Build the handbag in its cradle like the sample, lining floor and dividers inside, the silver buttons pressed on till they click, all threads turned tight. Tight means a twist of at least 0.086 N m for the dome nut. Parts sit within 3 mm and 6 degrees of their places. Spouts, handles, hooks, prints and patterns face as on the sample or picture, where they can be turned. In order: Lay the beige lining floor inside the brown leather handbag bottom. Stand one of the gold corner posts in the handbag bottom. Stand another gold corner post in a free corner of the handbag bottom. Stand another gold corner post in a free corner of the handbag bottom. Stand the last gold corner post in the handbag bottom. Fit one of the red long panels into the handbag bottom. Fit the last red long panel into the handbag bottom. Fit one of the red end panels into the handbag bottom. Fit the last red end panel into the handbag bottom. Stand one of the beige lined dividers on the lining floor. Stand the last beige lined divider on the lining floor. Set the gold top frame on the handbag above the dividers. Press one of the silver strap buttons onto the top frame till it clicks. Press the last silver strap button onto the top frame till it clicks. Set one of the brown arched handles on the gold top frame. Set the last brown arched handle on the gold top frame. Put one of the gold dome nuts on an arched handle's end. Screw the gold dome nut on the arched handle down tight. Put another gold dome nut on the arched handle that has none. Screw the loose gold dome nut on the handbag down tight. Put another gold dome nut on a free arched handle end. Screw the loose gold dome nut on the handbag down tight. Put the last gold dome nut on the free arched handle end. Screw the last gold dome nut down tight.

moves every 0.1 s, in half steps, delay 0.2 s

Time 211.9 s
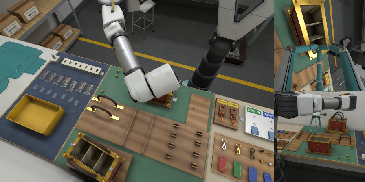C558 R530645350517583553585460536005t500489699i504502699m490506699e477572390

R619560495540518504500e574554408
R589596495543518504500e576580423
R558620496540516504500e574598443
R530628497534514504500e570598456
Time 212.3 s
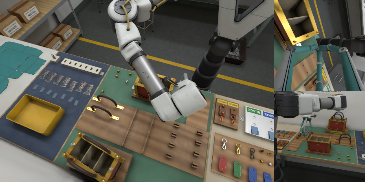C558 R551649350521571567588456519005t500489699i504502699m490506699e488577373

R513622498529510504500
R504600501521508503500
R501576501516506504500
R501544501
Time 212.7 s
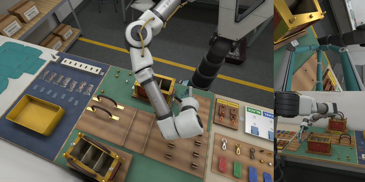C558 R559667350526555579589455502005t500489699i504502699m490506699e499592364

hold
hold
R503500500
hold
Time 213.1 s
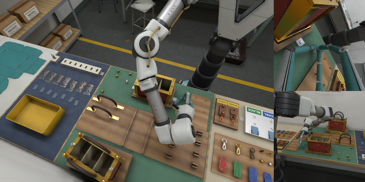C558 R559676351527550582590456497005t500489699i504502699m490506699e505599363

hold
R503504500i498499499m505496498
R501510499t500503499i499499499
R503514497m504496498
R501512496m504497499
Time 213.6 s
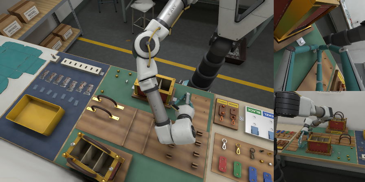C558 R559677350527550582590457497006t500489699i504502699m490506699e505599362

R500508492t500502500
R498506490i499499500m503497499
R498506487m502496499
R498504487m501496499
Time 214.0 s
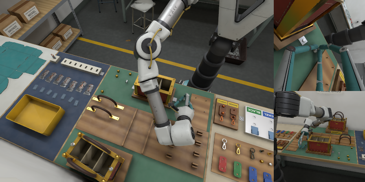C558 R559679349527550582590456497007t500489699i506503699m491507699e506600362

R498502487i496499499
R498502487m501497499
R498500490
R500498494
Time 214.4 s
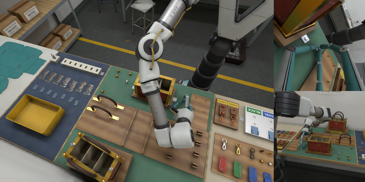C558 R558679347527550582590456497007t500489699i507504700m491506699e508600361

hold
R501498499i495497498
hold
hold
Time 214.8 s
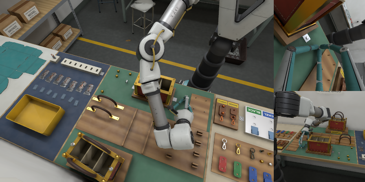C558 R557679346527550582590456497007t500490699i507504700m491505699e509600360

hold
R503498500t500502499i493496497m504498499
R503496500t500504499i491495497m506497498
Rt500500499i496497497m503499498
